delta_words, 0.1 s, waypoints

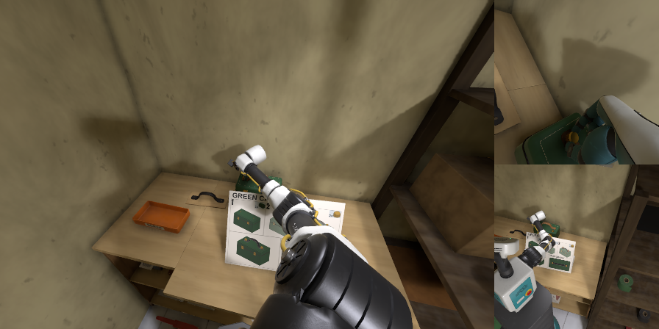R -14 624 726, 1 100 0, -34 0 94, 4, tips 15 33 124, 15 61 125, 7 44 65, -10 41 58, -21 40 52. Base. Head -54 37. Camera 1568, 0 60 80, 100 0 0

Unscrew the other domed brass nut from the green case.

R up 1 away 1 ccw 14 tipleft 1 close 4t501513496i502485495m500500498r500501498l500500500 B499500500 E502500
